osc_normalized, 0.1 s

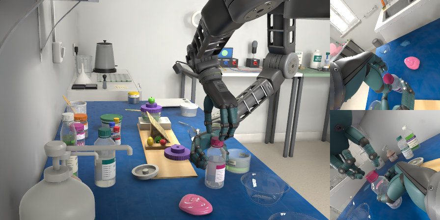R 313 57 75, -9 95 -31, 99 11 5, 44, tips 17 16 124, 22 75 125, 5 75 125, -12 72 121. L 314 60 153, 0 -1 -100, 38 -92 1, 44, tips 15 -17 124, 24 -77 125, 6 -76 125, -10 -40 66. Base. Camera 584 889 433, -15 -96 -25, -99 14 3

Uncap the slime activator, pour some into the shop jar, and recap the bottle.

[0.000, 0.000, 0.000, 0.000, 0.000, 0.000, 0.40, 0.000, 0.000, 0.000, 0.000, 0.000, 0.000, 0.000, 0.000, 0.000, 0.000, 0.000, 0.000, -0.002, 0.000, -0.031, 0.000, 0.000, 0.000, 0.07, 0.000, 0.000, 0.000, 0.000, 0.000, 0.000, 0.000, 0.000, 0.000, 0.000, 0.000, 0.000, 0.000, 0.000, 0.000]
